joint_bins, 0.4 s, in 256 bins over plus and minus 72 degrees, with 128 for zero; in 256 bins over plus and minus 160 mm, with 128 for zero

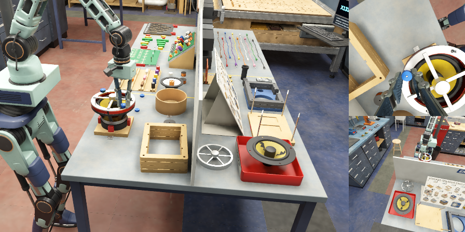R joints -2 23 -12 114 7 44 88, 460 -54 170, 0 1 -100, -98 20 0, 23. Torso joints 436. Base. Camera 757 -1196 831, -6 85 -53, 99 10 4

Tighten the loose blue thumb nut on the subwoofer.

114 129 111 129 138 129 210 35 128 128 128 128
